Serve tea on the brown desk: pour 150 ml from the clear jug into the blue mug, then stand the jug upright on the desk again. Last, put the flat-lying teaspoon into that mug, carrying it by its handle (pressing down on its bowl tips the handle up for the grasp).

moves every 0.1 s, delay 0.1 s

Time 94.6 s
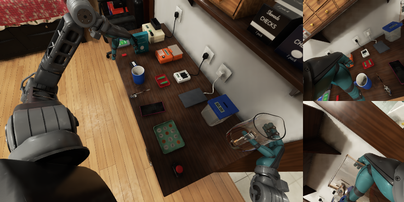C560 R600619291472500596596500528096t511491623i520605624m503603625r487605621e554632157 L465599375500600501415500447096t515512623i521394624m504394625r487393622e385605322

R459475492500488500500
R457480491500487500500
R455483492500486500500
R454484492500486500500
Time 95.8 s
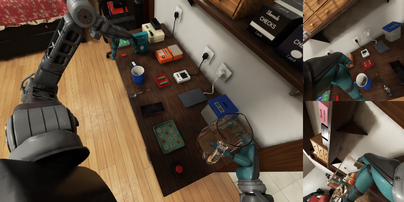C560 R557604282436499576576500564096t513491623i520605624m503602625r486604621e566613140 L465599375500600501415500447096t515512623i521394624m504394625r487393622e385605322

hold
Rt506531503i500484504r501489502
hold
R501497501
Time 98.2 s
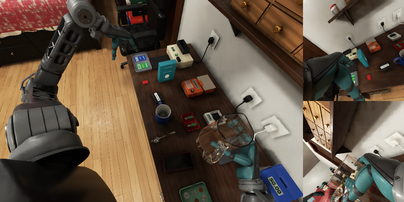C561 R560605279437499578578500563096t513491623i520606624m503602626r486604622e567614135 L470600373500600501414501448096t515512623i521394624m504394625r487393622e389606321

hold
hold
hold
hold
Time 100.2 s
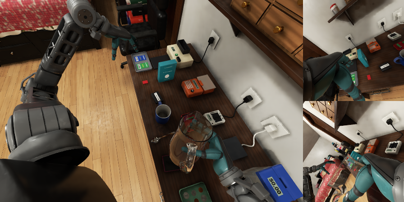C561 R530606277411507545545527585096t513491623i520606624m503602626r486604622e579599144 L470600372500600501414500448096t515512623i521394624m504394625r487393622e389606321

R470503505487488504500
R474505507486489503500
R477507508485490503500
R482509510484492503500i500486504r501488503
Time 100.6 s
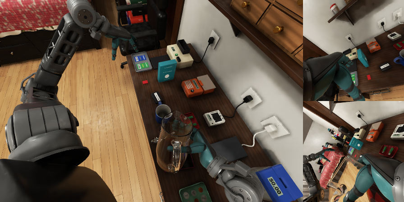C561 R517609278404508527528544585096t513491623i520606624m503603626r487605622e581599155 L470600372500600501414500448096t515512623i521394624m504394625r487393622e389606321

R486510513482495502500
R492512515481497501500
R497513517481499501500t509528503i499485504r501488503
R500514517481500500500
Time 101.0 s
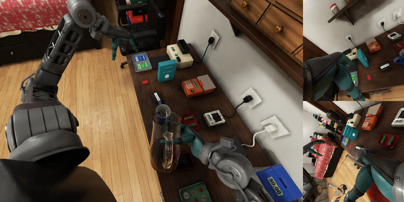C561 R512614283402509518520563575096t512491623i521608623m503603626r487606622e582596168 L470600372500600501414500448096t515512623i521394624m504394625r487393622e389606321

R501514517481500500500
R501513517482500500500t510527503m500483500r500487503
R501512516483500500500
R501509512486500500500
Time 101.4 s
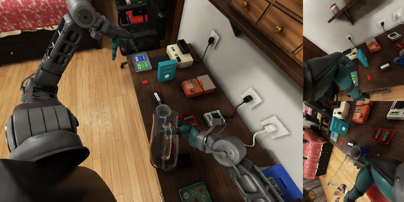C561 R512621290402512515519579558096t512492623i521607624m504604626r487606622e582593179 L470600372500600501414500448096t515512623i521394624m504394625r487393622e389606321

R501506509489500500500
R501503505492500499500e499492512 L501500500
Re501491506
Rt510527503
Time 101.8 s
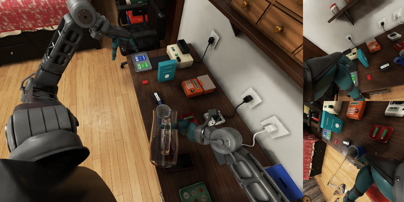C561 R512624293402514514519585549096t513492623i521607624m504603626r487606622e581592186 L470600372500600501414500448096t515512623i521394624m504394625r487393622e389606321

hold
hold
hold
hold
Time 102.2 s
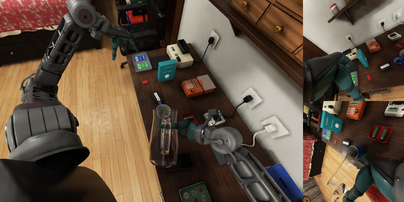C561 R512624293402514514519585549096t515492623i521607624m504603626r487606622e581591187 L470600372500600501414500448096t515512623i521394624m504394625r487393622e389606321

R500498500
hold
hold
hold
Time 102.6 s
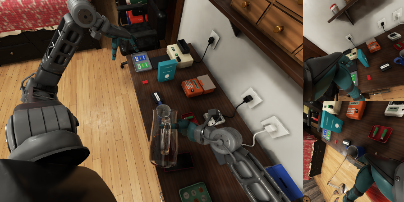C561 R512624293402514514519585549096t515492623i521607624m504603626r487606622e581591187 L470600372500600501414500448096t515512623i521394624m504394625r487393622e389606321

R501502502493500500500
R502506503488500501500
R502509504485500501500
R502509505485500500500
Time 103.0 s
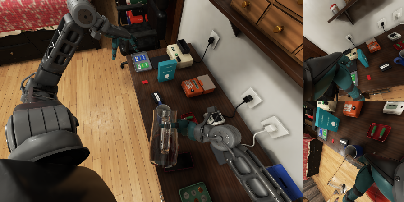C561 R512626294402514513518589541096t515492623i521607624m504603626r487606622e580590189 L470600372500600501414500448096t515512623i521394624m504394625r487393622e389606321

R501505504487500500500
R501500503489500500500
R501497502491500500500
R500496502492500499500t507526503m499483501
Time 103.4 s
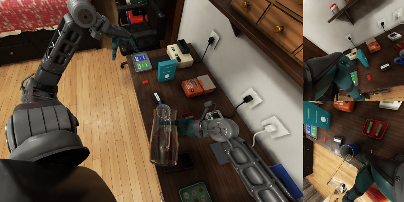C561 R513629295402515511518594528096t515492623i521607624m504603626r487605622e579589194 L470600372500600501414500448096t515512623i521394624m504394625r487393622e389606321

R500496502493500499500
R501496502494500500500
R501497502494500500500
R500496501494500500500
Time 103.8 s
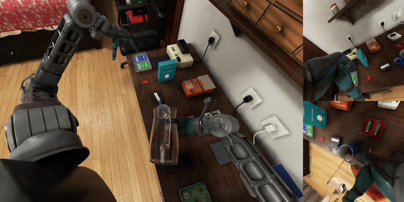C561 R513628296402516510518596523096t515492623i521607624m504603626r487605622e578587196 L470600372500600501414500448096t515512623i521394624m504394625r487393622e389606321

hold
R501498501496500500500
hold
hold
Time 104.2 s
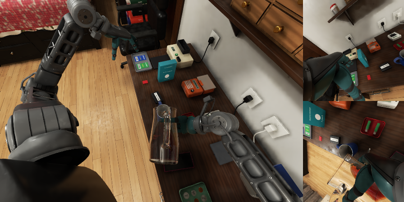C561 R512628296402516509518596520096t515492623i521607624m504603626r487605622e578586198 L470600372500600501414500448096t515512623i521394624m504394625r487393622e389606321

Rt506526503i499487504
hold
hold
hold
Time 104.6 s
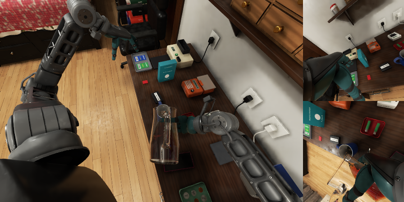C561 R512628296402516509518596520096t515492623i521609623m503603626r487605622e578586198 L470600372500600501414500448096t515512623i521394624m504394625r487393622e389606321

hold
hold
hold
Rt505526503
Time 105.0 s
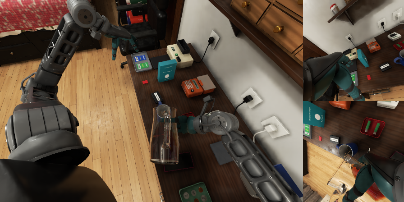C561 R513628296402516509518596520096t515492623i521609623m503603626r487605622e578586198 L470600372500600501414500448096t515512623i521394624m504394625r487393622e389606321

hold
hold
hold
hold
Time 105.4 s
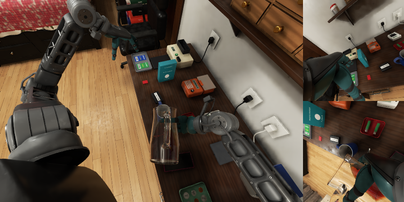C561 R513628296402516509518596520096t514492623i521609623m503603626r487606622e578586198 L470600372500600501414500448096t515512623i521394624m504394625r487393622e389606321

hold
hold
hold
hold
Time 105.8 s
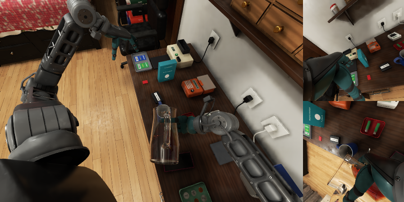C561 R513628296402516509518596520096t514492623i521609623m503603626r487606622e578586198 L470600372500600501414500448096t515512623i521394624m504394625r487393622e389606321

hold
hold
Rt507525503i499484505
hold
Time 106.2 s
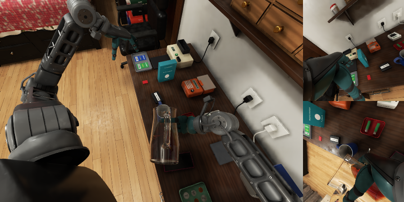C561 R513628296402516509518596520096t514492623i521609623m503603626r487606622e578586198 L470600372500600501414500448096t515512623i521394624m504394625r487393622e389606321

hold
hold
hold
hold
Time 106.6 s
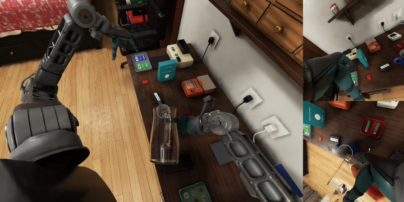C561 R513628296402516509518596520096t514492623i521609623m503603626r487606622e578586198 L470600372500600501414500448096t515512623i521394624m504394625r487393622e389606321

hold
hold
hold
hold
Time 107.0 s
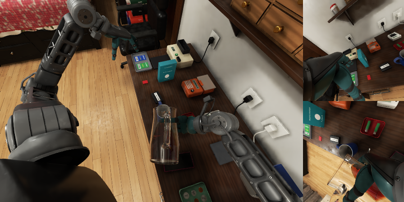C561 R513628296402516509518596520096t514492623i521609623m503603626r487606622e578586198 L470600372500600501414500448096t515512623i521394624m504394625r487393622e389606321

hold
hold
hold
hold
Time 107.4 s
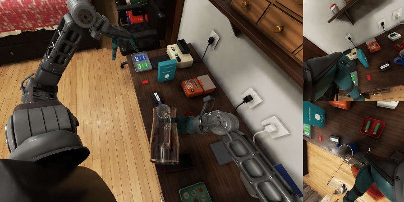C561 R513628296402516509518596520096t514492623i521609623m503603626r487606622e578586198 L470600372500600501414500448096t515512623i521394624m504394625r487393622e389606321

hold
hold
hold
hold
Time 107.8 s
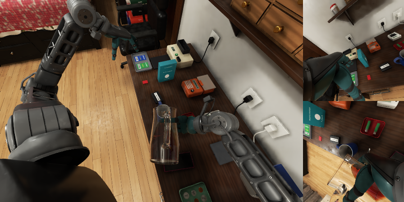C561 R513628296402516509518596520096t514492623i521609623m503603626r487606622e578586198 L470600372500600501414500448096t515512623i521394624m504394625r487393622e389606321

R500497501496500500500
R500496501494500500500
R500495501494500500500
R501496502494500500500
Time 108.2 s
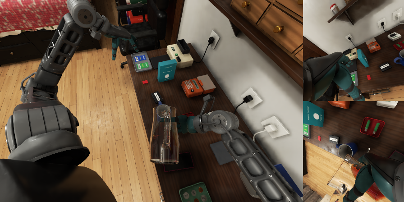C561 R512627296402517509518597517096t514492623i521609623m503603626r487606622e578586199 L470600372500600501414500448096t515512623i521394624m504394625r487393622e389606321

R501496502495500500500
R500496501495500500500
R500497501495500500500t508525503i498483505m500482501r500487503
R501497501495500500500
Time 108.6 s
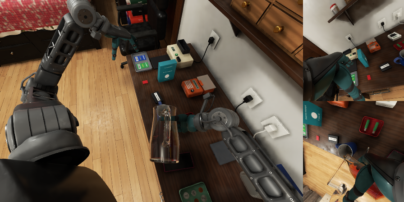C561 R512626297402517508518597514096t514492623i521609623m503603626r487605622e577585200 L470600372500600501414500448096t515512623i521394624m504394625r487393622e389606321

R501497501
R501497501496500500500
hold
R500498501t505525503r500488502
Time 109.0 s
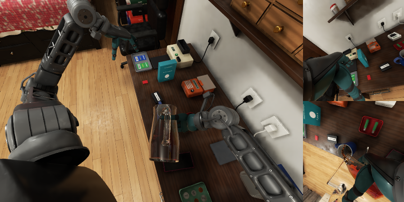C561 R513626297402517508518598512096t516491623i521609623m504603627r487605623e577584201 L470600372500600501414500448096t515512623i521394624m504394625r487393622e389606321

hold
hold
hold
Rt504525503m500483500
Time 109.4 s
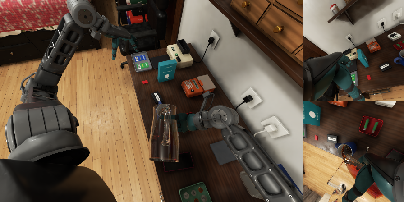C561 R512626297402517508518598512096t516491623i521609623m504603627r487605623e577584201 L470600372500600501414500448096t515512623i521394624m504394625r487393622e389606321

hold
hold
hold
hold
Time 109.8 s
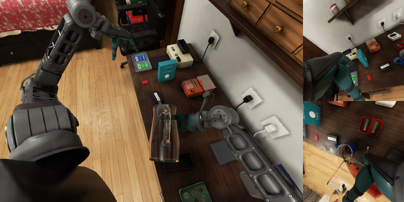C561 R512626297402517508518598512096t515491623i521609623m504603627r487605623e577584201 L470600372500600501414500448096t515512623i521394624m504394625r487393622e389606321

hold
Rt504525503
hold
hold
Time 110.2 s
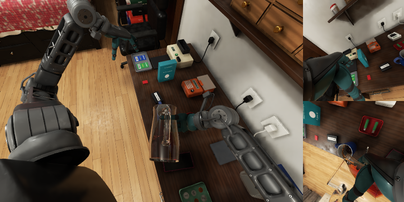C561 R512626297402517508518598512096t515491623i521609623m504603627r487605623e577584201 L470600372500600501414500448096t515512623i521394624m504394625r487393622e389606321

hold
hold
hold
hold
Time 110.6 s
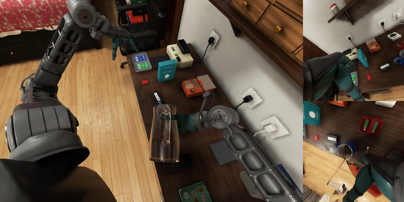C561 R512626297402517508518598512096t514491623i521608623m504603627r487605623e577584201 L470600372500600501414500448096t515512623i521394624m504394625r487393622e389606321

hold
hold
hold
hold
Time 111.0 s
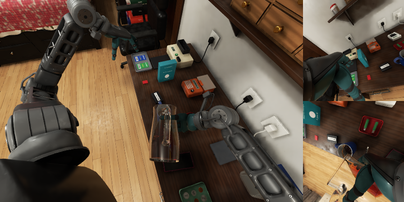C561 R512626297402517508518598512096t514491623i521608623m504603627r487605623e577584201 L470600372500600501414500448096t515512623i521394624m504394625r487393622e389606321

hold
hold
hold
hold
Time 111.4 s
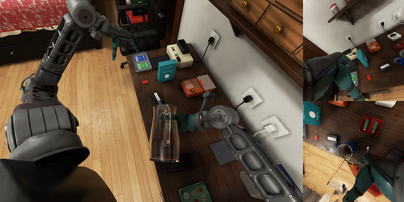C561 R512626297402517508518598512096t514491623i521608623m504603627r487605623e577584201 L470600372500600501414500448096t515512623i521394624m504394625r487393622e389606321

hold
hold
hold
hold
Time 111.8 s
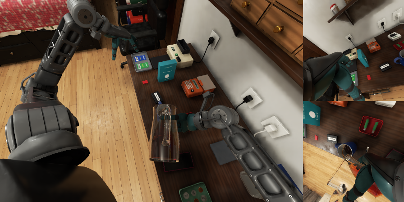C561 R512626297402517508518598512096t514491623i521608623m504603627r487605623e577584201 L470600372500600501414500448096t515512623i521394624m504394625r487393622e389606321

hold
hold
hold
hold
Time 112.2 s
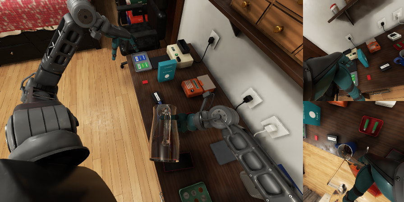C561 R512626297402517508518598512096t514491623i521608623m504603627r487605623e577584201 L470600372500600501414500448096t515512623i521394624m504394625r487393622e389606321

hold
hold
hold
hold
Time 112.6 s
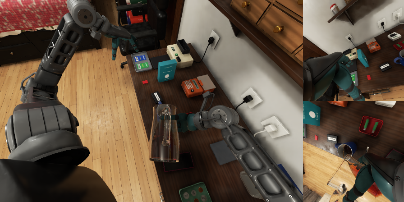C561 R512626297402517508518598512096t514491623i521608623m504603627r487605623e577584201 L470600372500600501414500448096t515512623i521394624m504394625r487393622e389606321

hold
hold
hold
hold
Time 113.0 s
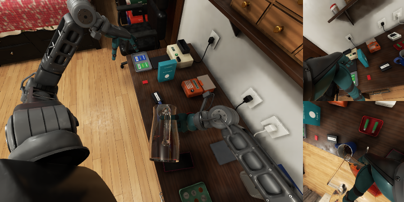C561 R512626297402517508518598512096t514491623i521608623m504603627r487605623e577584201 L470600372500600501414500448096t515512623i521394624m504394625r487393622e389606321

hold
hold
hold
hold
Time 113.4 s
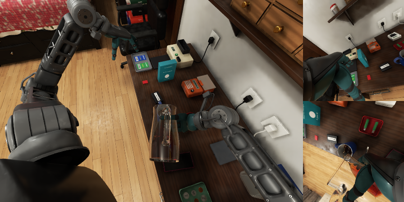C561 R512626297402517508518598512096t514491623i521608623m504603627r487605623e577584201 L470600372500600501414500448096t515512623i521394624m504394625r487393622e389606321

hold
hold
Rt504525503i499483505m499483500
hold
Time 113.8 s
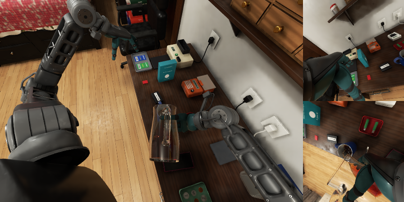C561 R512626297402517508518598512096t514491623i521608623m504603627r487605623e577584201 L470600372500600501414500448096t515512623i521394624m504394625r487393622e389606321

hold
hold
hold
hold
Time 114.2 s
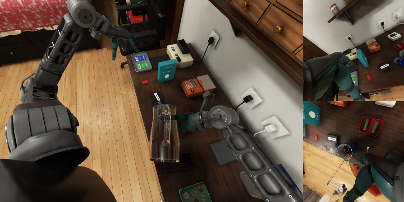C561 R512626297402517508518598512096t514491623i521608623m503603627r487605623e577584201 L470600372500600501414500448096t515512623i521394624m504394625r487393622e389606321

hold
hold
hold
hold
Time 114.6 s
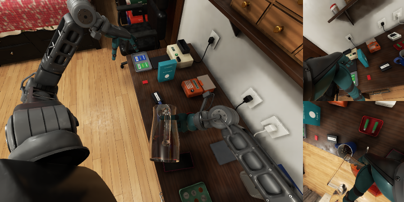C561 R512626297402517508518598512096t514491623i521608623m503603627r487605623e577584201 L470600372500600501414500448096t515512623i521394624m504394625r487393622e389606321

hold
hold
hold
hold
